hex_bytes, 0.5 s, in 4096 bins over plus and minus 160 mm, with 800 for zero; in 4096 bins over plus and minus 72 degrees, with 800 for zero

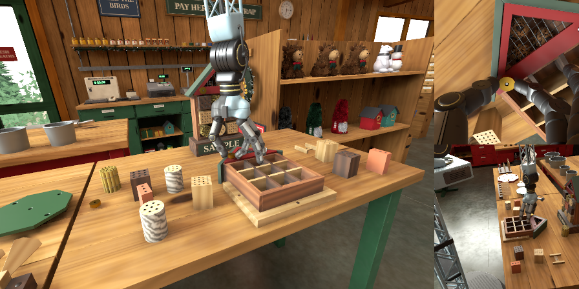R 35 231 590, 0 100 0, 95 0 -32, 22, tips 0 -24 176, 30 94 176, 0 22 178, -30 94 176. Base. Camera 325, -2 33 94, 100 5 0

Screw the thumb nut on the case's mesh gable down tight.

7FF7FA7D68007FF700CD080079A8068008327E78008638038008337E7800800800
